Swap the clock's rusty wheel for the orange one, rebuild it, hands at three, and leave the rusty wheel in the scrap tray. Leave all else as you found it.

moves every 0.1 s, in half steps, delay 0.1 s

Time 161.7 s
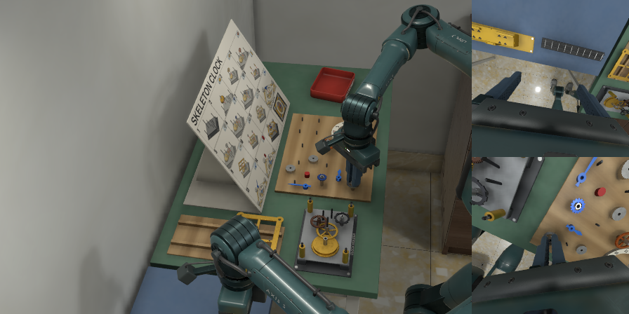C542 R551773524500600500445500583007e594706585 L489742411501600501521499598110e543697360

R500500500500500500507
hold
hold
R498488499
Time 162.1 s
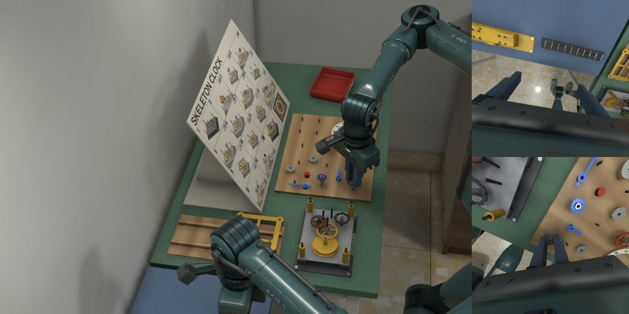C542 R551773524500600500445500583014e594706585 L489742411501600501521499598110e543697360

R498468496
R489452484500510500500
R472448461500528500500
R456454442500546500500
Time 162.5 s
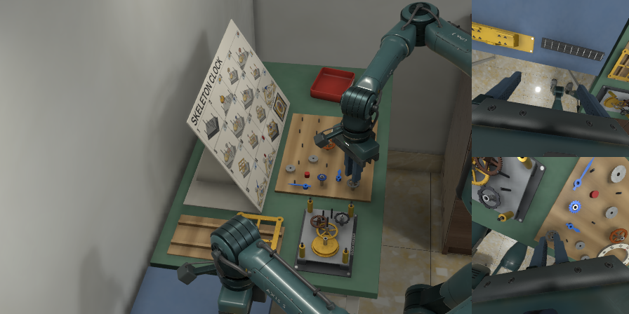C542 R548764521500600500453500588014e590703583 L489742411501600501521499598110e543697360

R447464429500558500500e426476449
R444470427500562500500e423480438
R442472423500566500500e428482434
R447478427499560502500e439488436
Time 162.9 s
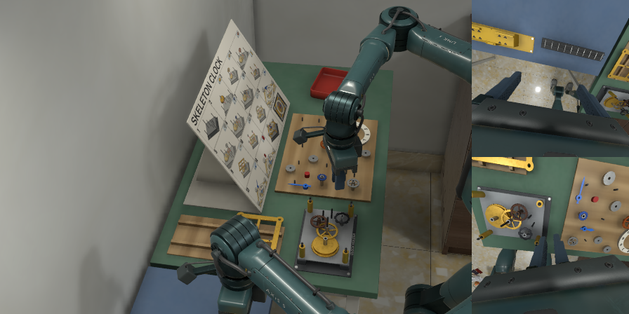C542 R538758507500600500489500599014e578700574 L489742411501600501521499598110e543697360

R453484435499548502500
R461504450500530500500
R475536465500512500500
R486552482
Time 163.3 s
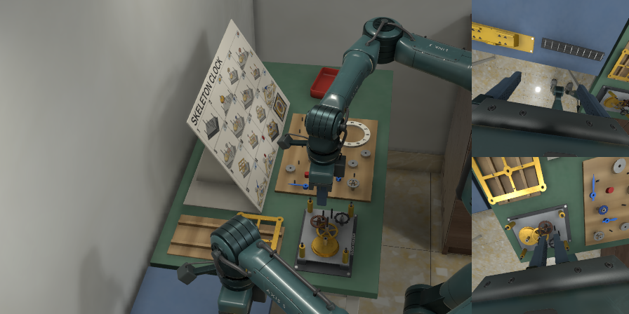C542 R529757494500600500520500598014e567698561 L489742411501600501521499598110e543697360

R494548494499500502500
R500530500
R500514500
hold
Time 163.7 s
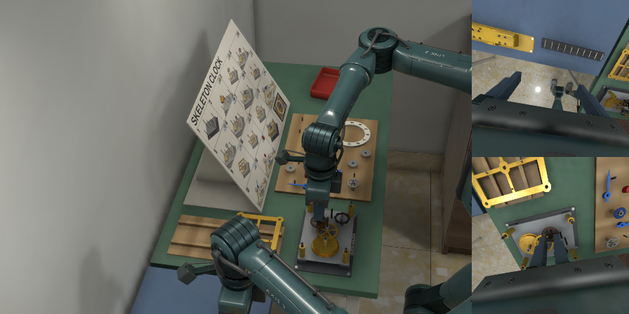C542 R528766492500600500520500598014e565703558 L489742411501600501521499598110e543697360

hold
hold
R503510499
R503522499
R502522501
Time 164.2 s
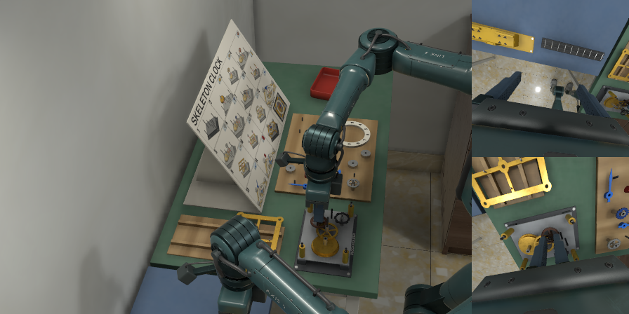C542 R528768492500600500520500598014e565705558 L489742411501600501521499598110e543697360

R500514500
hold
R500502500
R500500500500500500485
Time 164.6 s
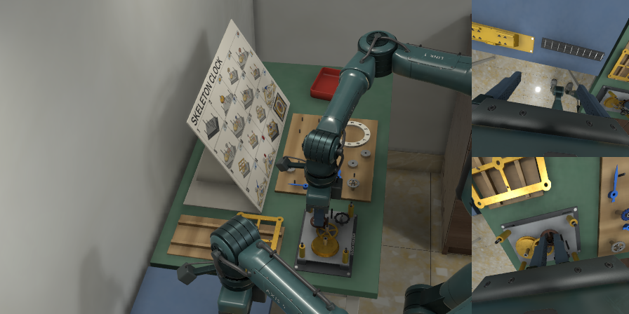C542 R528770492500600500520500598014e565706558 L489742411501600501521499598110e543697360

hold
hold
hold
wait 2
R500478500
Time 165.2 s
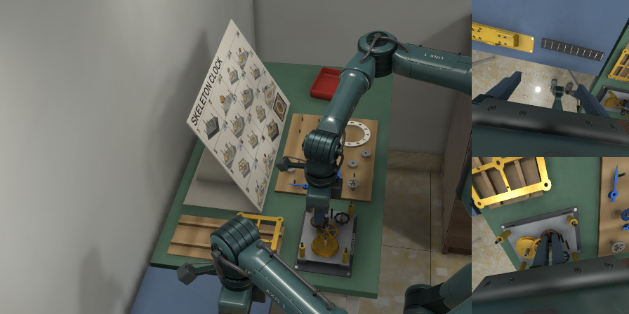C542 R528770492500600500520501598007e565706558 L489742411501600501521499598110e543697360

R500452500
R500424500
R501410506
R505420526501504498500
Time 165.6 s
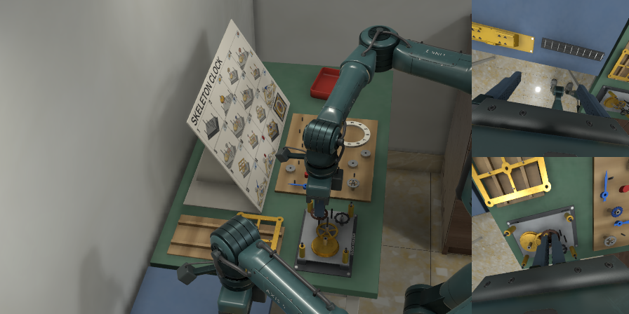C542 R528758492500600499520501598007e566699559 L489742411501600501521499598110e543697360

R510446551501510498500
R513478574500514500500
R515498589500516500500
R516510602500516500500e565500566
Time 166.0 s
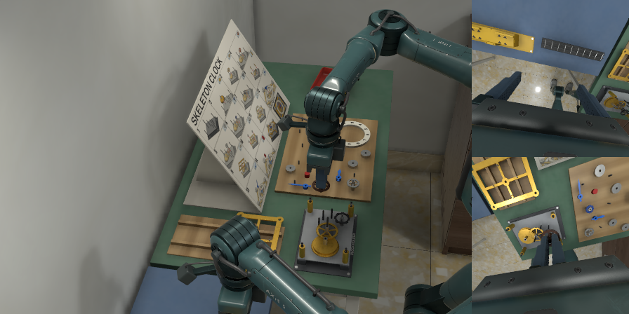C542 R530748502500600500526500597007e571696566 L489742411501600501521499598110e543697360

R520512607501516498500e568504561
R519510609500516500500e573506557
R519512609500516500500
R518512610502516501500
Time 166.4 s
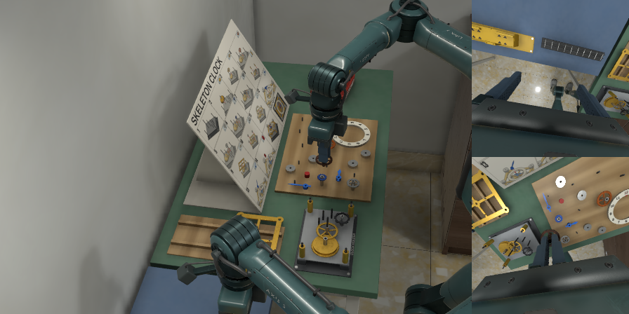C542 R533751525500600500537500593007e586697580 L489742411501600501521499598110e543697360

R521512610503516499500
R519512609501516498500
R519510609500516500500
R518510610500516500500
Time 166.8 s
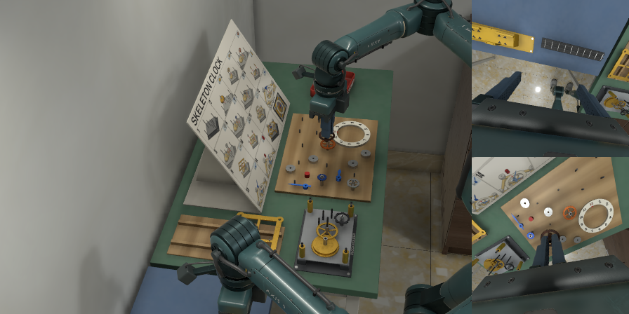C542 R538753551500600500550500587007e605700590 L489742411501600501521499598110e543697360

R518510610500516500500
R519512609501516498500
R519512609503516499500
R519510609502516501500e535500505
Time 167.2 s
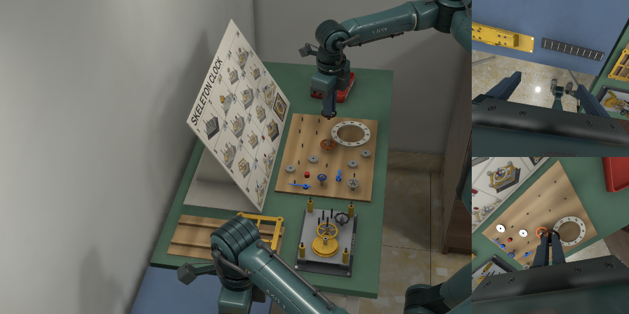C542 R541756575500600500560500580007e616702593 L489742411501600501521499598110e543697360

R518510610502516501500e530498505
R518510610500516500500e520500503
R519512609500516500500
R518512608502516501500
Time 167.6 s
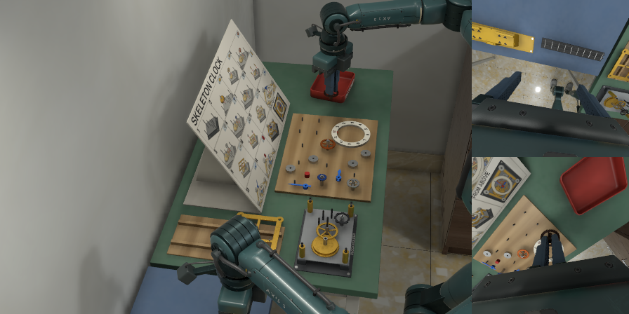C542 R545758599500600499569500573007e620702594 L489742411501600501521499598110e543697360

R519512606502516501500
R516516599501514498500
R514524587501510498500
R508546559
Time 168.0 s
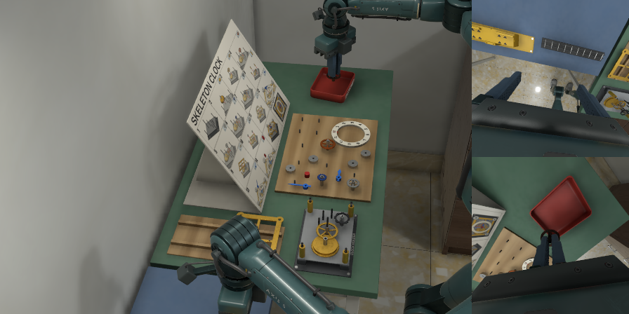C542 R548761621500600499576500565007e617703593 L489742411501600501521499598110e543697360

R504566531
R500562512502500501500
R501544503
R501522498
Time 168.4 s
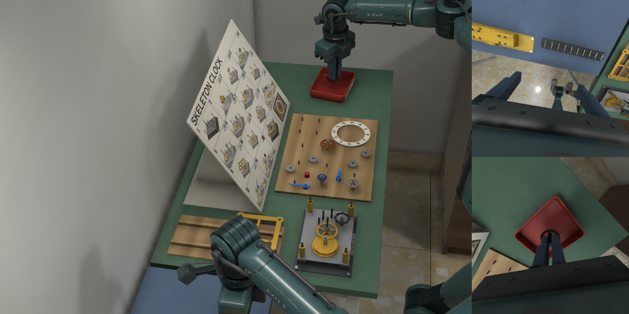C542 R549773628500600500577500564007e615707593 L489742411501600501521499598110e543697360

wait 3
R498502499
hold
R500504500
hold
hold
R500502500
R500502500500500500512
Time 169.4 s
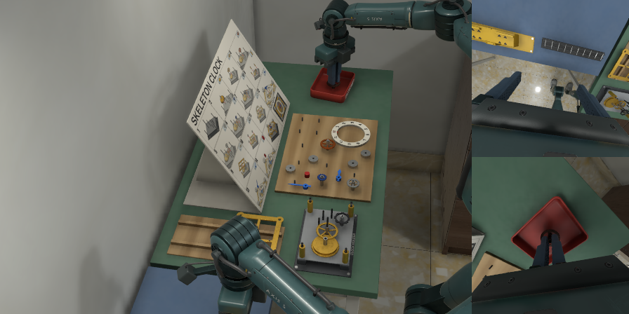C542 R549775627500600500577500564007e615707593 L489742411501600501521499598110e543697360

hold
R500500500
hold
R500494500
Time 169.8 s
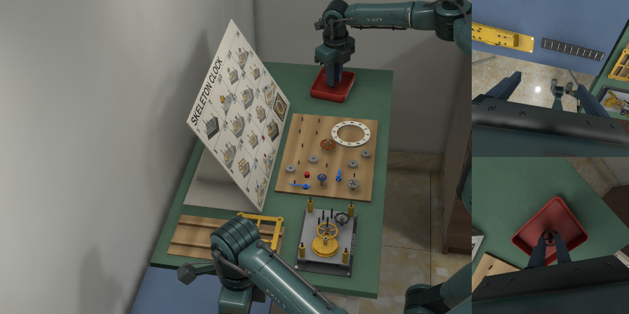C542 R549775627500600500577500564019e615707593 L489742411501600501521499598110e543697360

R499476494
R498456485500498500494
R493456458500492500500
R487468430500484500500
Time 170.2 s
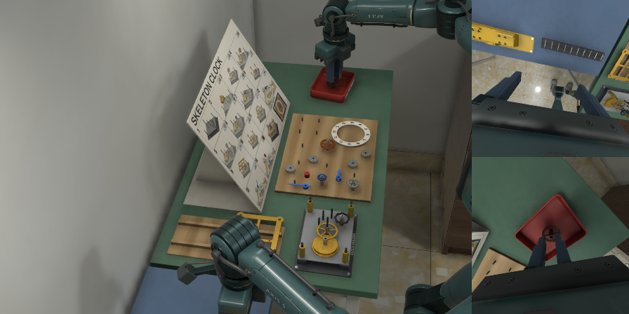C542 R549770626500600500577500564014e616706593 L489742411501600501521499598110e543697360

R483480409500476500500e518488504
R483490400498472499500e512490503
R482494392498472499500e503496499
R482494390498472499500e494500499
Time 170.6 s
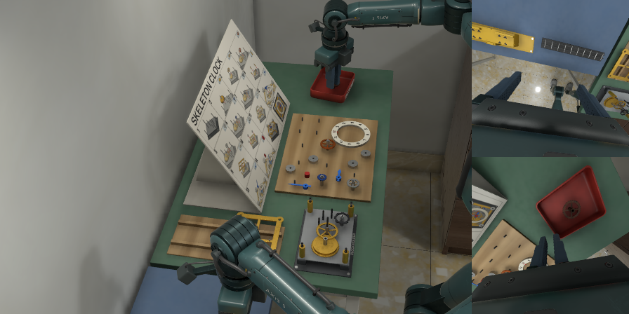C542 R546765608500600501566500575013e620703594 L489742411501600501521499598110e543697360

R482494390500470500500e486498500
R482496390500470500500e479498496
R481494394498470499500e470498495
R482496397498470499500e464498494
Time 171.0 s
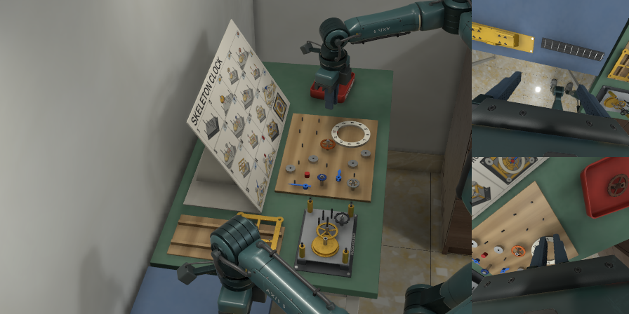C542 R543764584500600501548499588013e618703593 L489742411501600501521499598110e543697360

R484504408498472499500e462500493
R488516422499472502500e465502492
R491530450499476502500
R496534476498482499500
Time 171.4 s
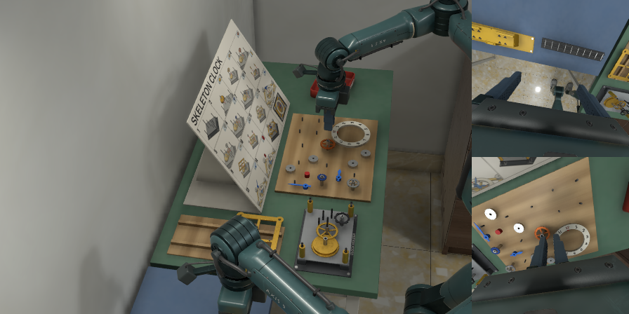C542 R540766563499600501525499597013e609703591 L489742411501600501521499598110e543697360

R500524493498490499500
R498508499
hold
hold
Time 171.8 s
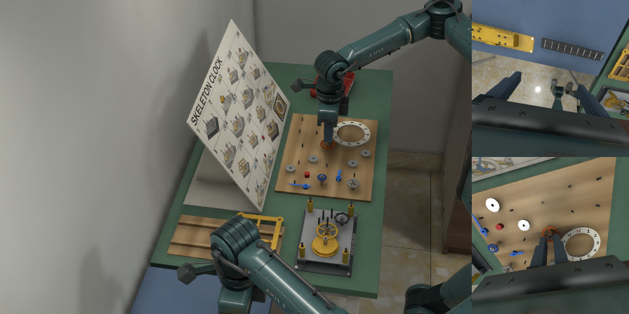C542 R539770561500600500519500598013e608704591 L489742411501600501521499598110e543697360

R500510500
R499520502
R499522502
R500514500
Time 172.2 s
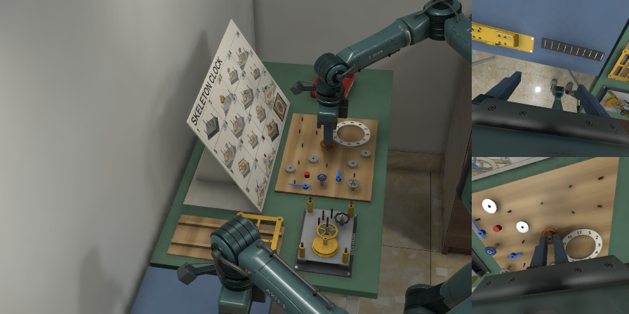C542 R539773562500600500520500598013e608705591 L489742411501600501521499598110e543697360

R501506498
hold
R500502500
R500500500500500500486
R500500500
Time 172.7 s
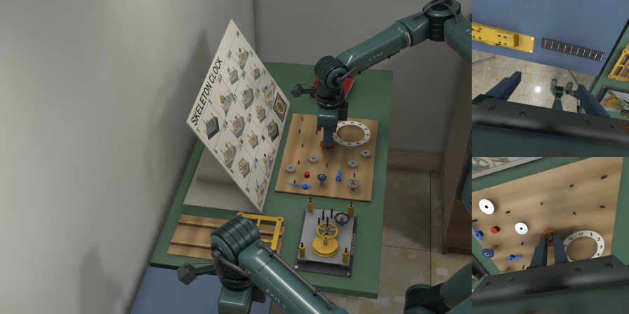C542 R539774561500600500520500598013e608706591 L489742411501600501521499598110e543697360

hold
hold
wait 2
R500480500
R499458497
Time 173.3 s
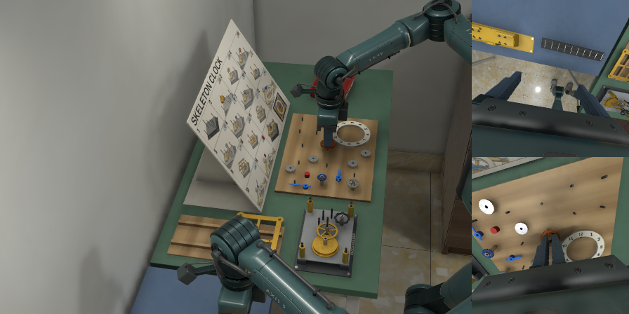C542 R539774561500600500520500598007e608705591 L489742411501600501521499598110e543697360

R496442476
R492442453
R487454430
R483468414
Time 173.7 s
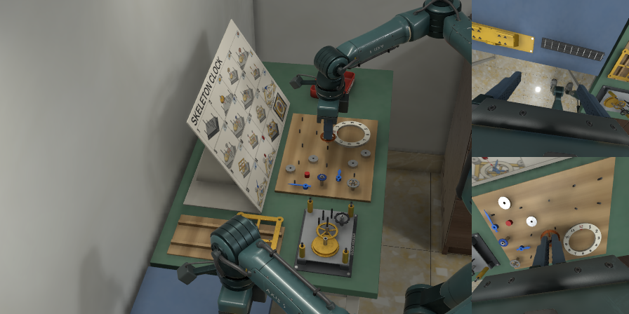C542 R538762555500600500520500598007e604702589 L489742411501600501521499598110e543697360

R482476404e439484474
R483478400 Le500500500
R483478400
R482476397
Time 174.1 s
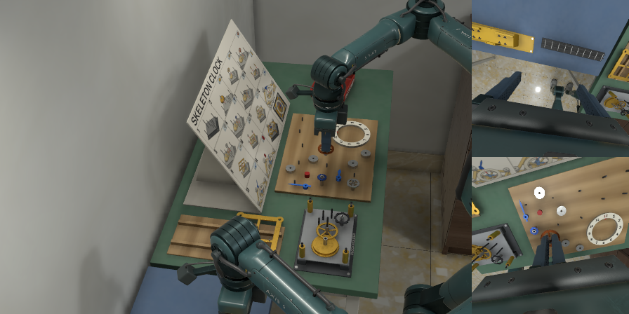C542 R535757534500600500520500598007e590699582 L489742411501600501521499598110e543697360

R481478398
R481476398
R482478401
R482480404
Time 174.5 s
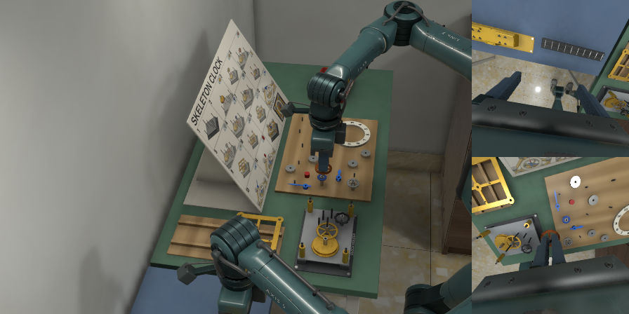C542 R532752515500600500520500598007e579697574 L489742411501600500521499598110e543697360

R484488412
R486502425
R491532450
R495556474
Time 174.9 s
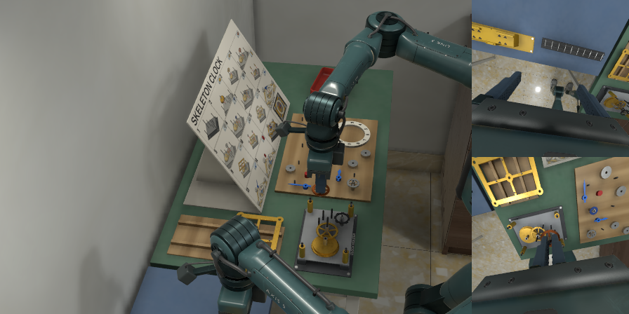C542 R529751494500600500520500598007e566697559 L489742411501600501521499598110e543697360

R498556492
R500540500
R502520501
hold
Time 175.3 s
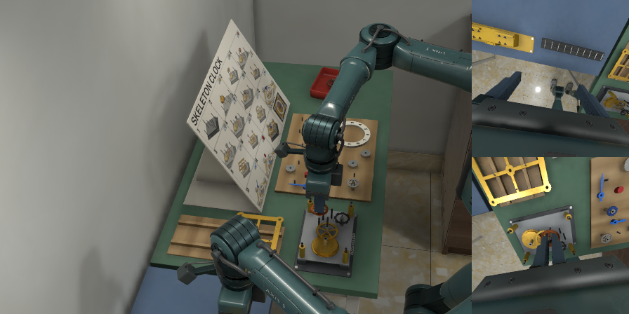C542 R528760492500600500520500598007e565701558 L489742411501600501521499598110e543697360

hold
hold
R498500499
R498502499502502501500
R498506499
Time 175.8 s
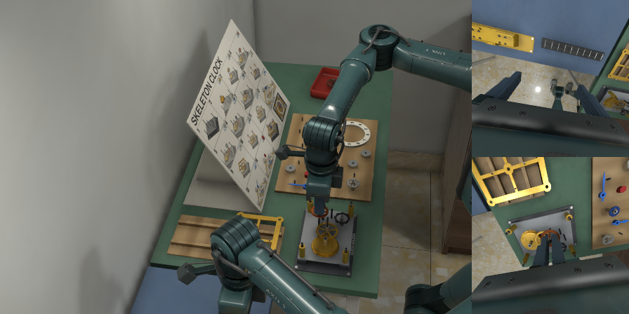C542 R528762492500600500520500598007e565702558 L489742411501600501521499598110e543697360

R500510500500500500500
R500512500
R500512500
R500512500
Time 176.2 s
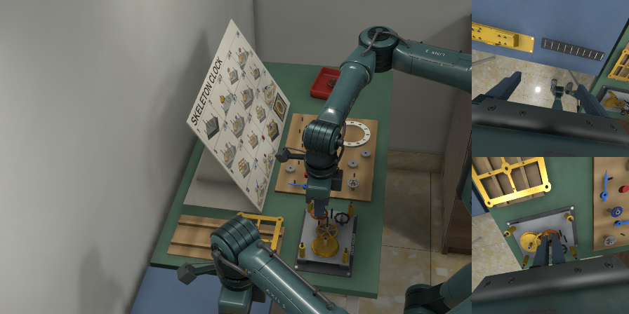C542 R528764492500600500520500598007e565702558 L489742411501600501521499598110e543697360

R500510500
R500510500
R500512500
R500512500
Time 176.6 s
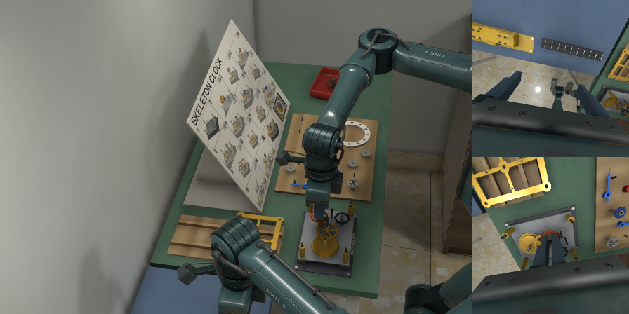C542 R528766492500600500520500598007e565704558 L489742411501600501521499598110e543697360

R500512500
R500510500
R500510500
R500512500
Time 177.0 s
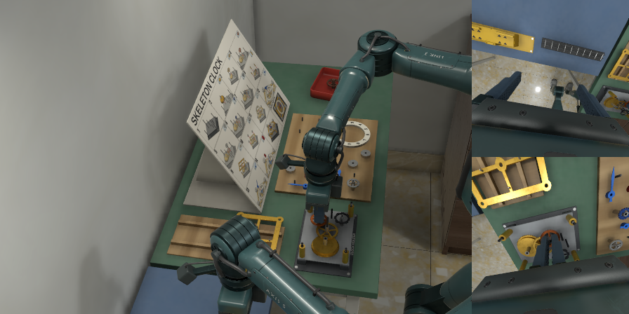C542 R528768492500600500520500598007e565705558 L489742411501600501521499598110e543697360

R500512500
hold
hold
hold
R500500500500500500510
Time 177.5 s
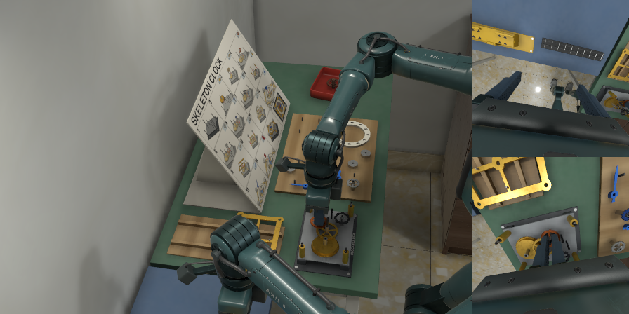C542 R528770492500600500520500598007e565706558 L489742411501600501521499598110e543697360

R500500500500500500506
hold
hold
R500488500
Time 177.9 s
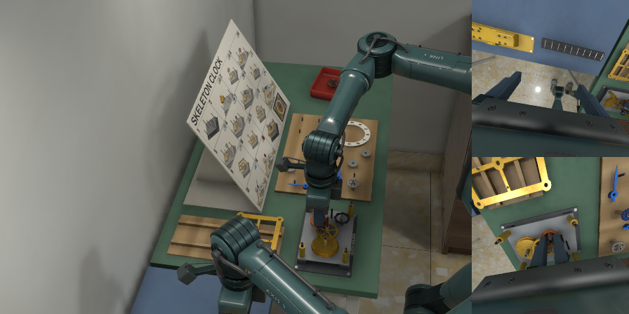C542 R528770492500600500520500598013e565706558 L489742411501600501521499598110e543697360

R500464500
R502442504
R506428509
R517440522500492500500
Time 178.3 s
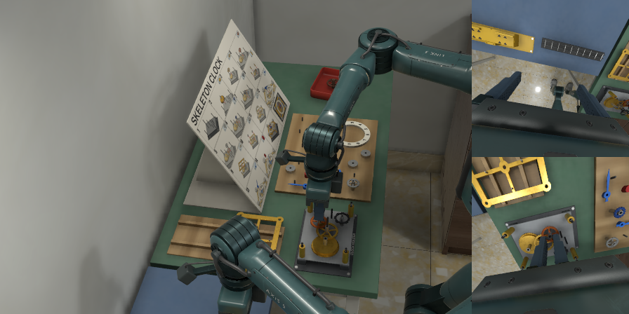C542 R528763493500600500520500598013e565703558 L489742411501600501521499598110e543697360

R532470543500478500500
R545500564500466500500e548492558
R553516573501456498500
R556524577501452498500
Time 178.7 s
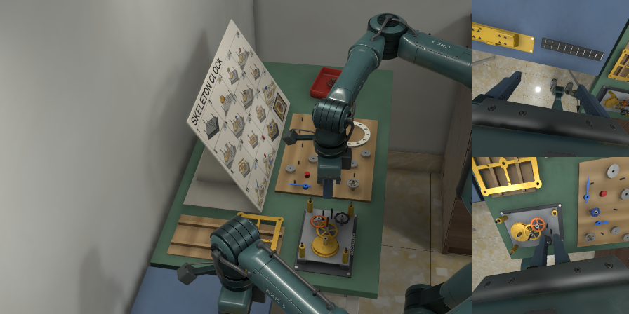C542 R534756501499600500506500600013e572698567 L489742411501600501521499598110e543697360

R557526578499450497500
R555530574498450499500
R549538566500450500500
R536544548501454498500
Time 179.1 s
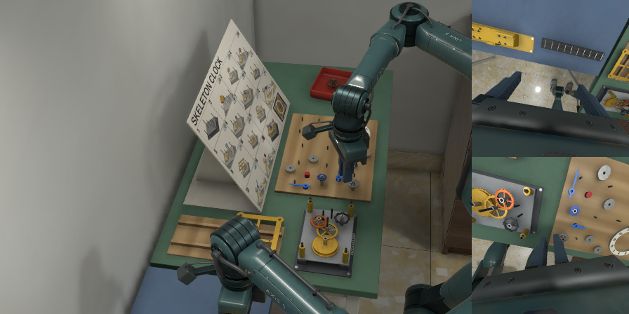C542 R547762520499600499466500594013e591702583 L489742411501600501521499598110e543697360

R520542524501464498500
R506530509500476500500
hold
hold
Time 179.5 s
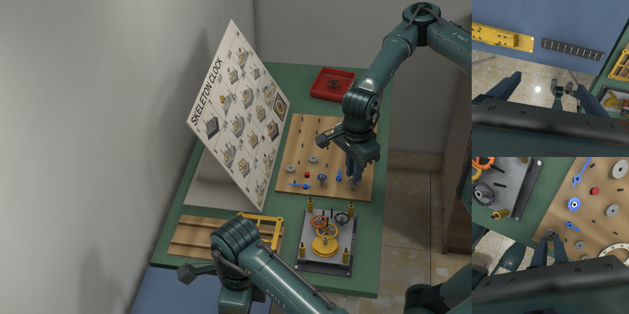C542 R551770525500600500445500583013e595705585 L489742411501600501521499598110e543697360

hold
hold
R498510499
R499518497
R501518498
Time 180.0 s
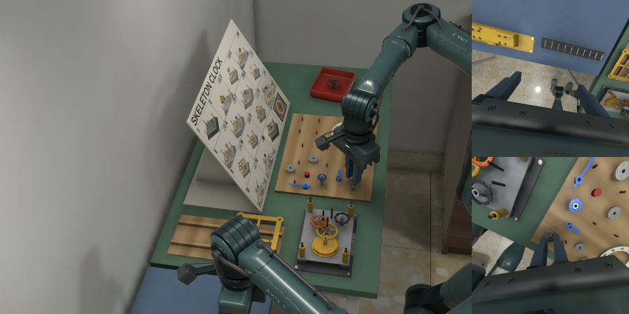C542 R551772524500600500445500583013e594706585 L489742411501600501521499598110e543697360

R500510500
hold
R500502500
R500502500500500500486
hold
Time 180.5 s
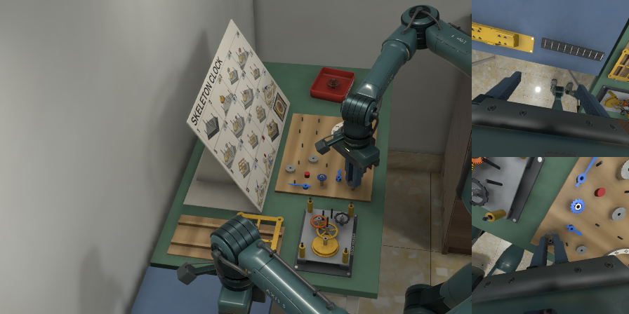C542 R551773524500600500445500583013e594707585 L489742411501600501521499598110e543697360

hold
hold
hold
hold
R500478500
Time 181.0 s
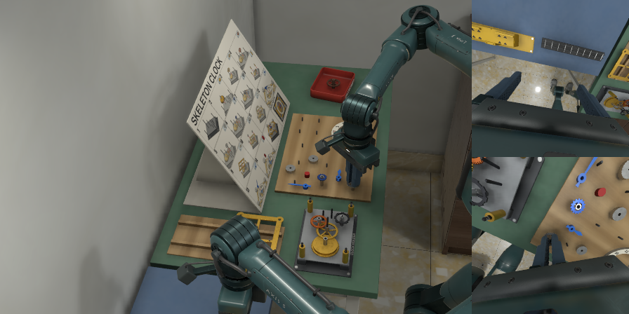C542 R551773524500600500445500584007e594707585 L489742411501600501521499598110e543697360

R498454496
R482436479e475468487 Le500500500
R465434457
R449440438
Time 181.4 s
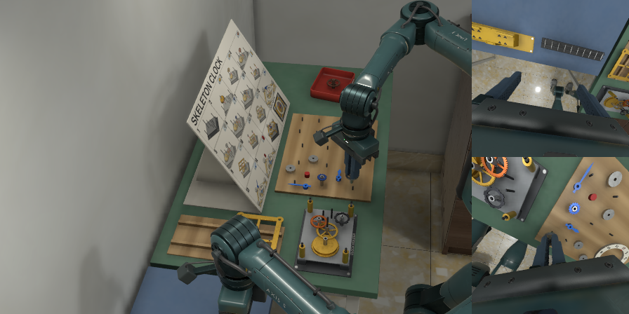C542 R548763521500600500445500584007e593703584 L489742411501600501521499598110e543697360

R442452426
R442462423
R447474429
R454502441
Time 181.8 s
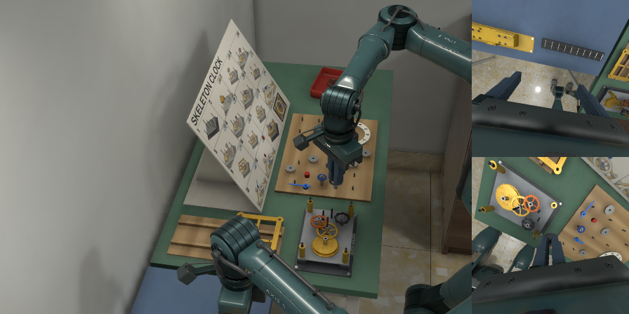C542 R537753506500600500445500583007e577698572 L489742411501600501521499598110e543697360

R464530456
R480542476
R494538491
R500522500
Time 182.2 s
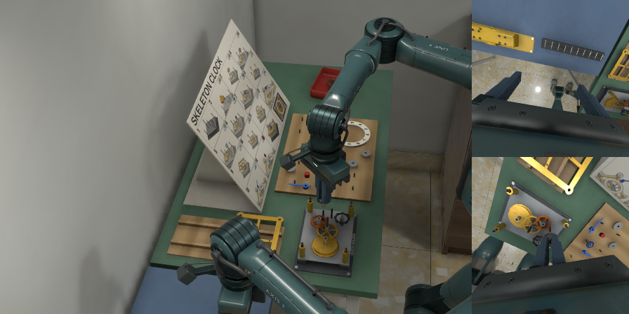C542 R531759498500600500445500584007e568700563 L489742411501600501521499598110e543697360

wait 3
R500500500
hold
R499504497
R501508498
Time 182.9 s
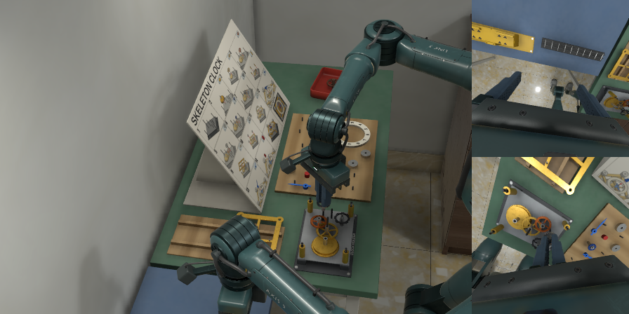C542 R531761497500600500445500583007e568702563 L489742411501600501521499598110e543697360

R500510500e498496496
R499510502
R500510500
R500512500
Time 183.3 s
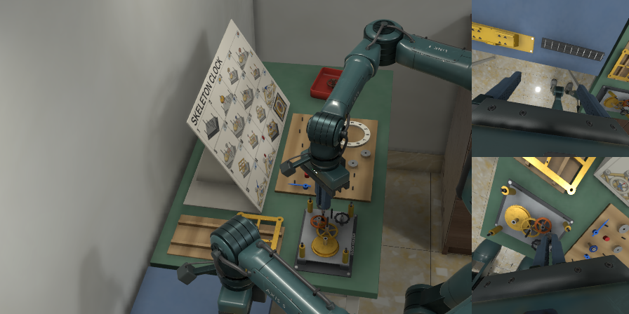C542 R531763497500600500445500583007e568701563 L489742411501600501521499598110e543697360

R500512500
R500512500
R500512500
R500510500
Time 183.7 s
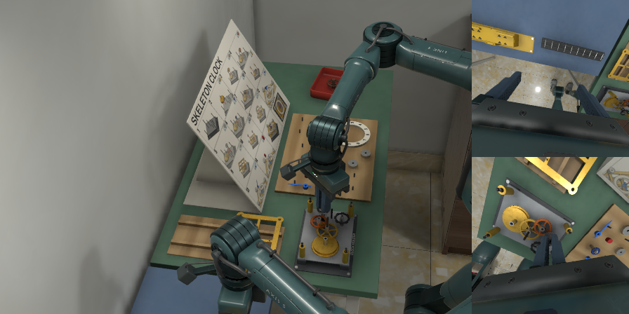C542 R531766497500600500445500583007e568703563 L489742411501600501521499598110e543697360

R500510500
R500510500
R500512500
R500510500
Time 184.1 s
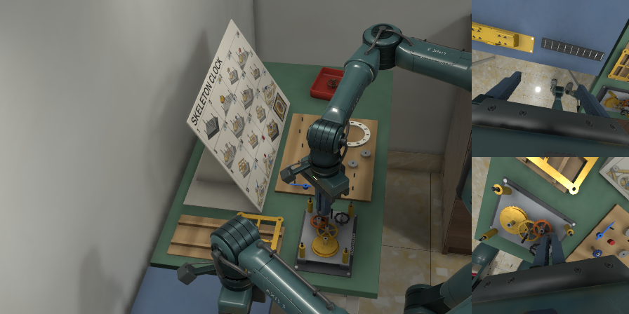C542 R531768497500600500445500584007e568704563 L489742411501600501521499598110e543697360

R500508500
hold
hold
R500500500500500500510
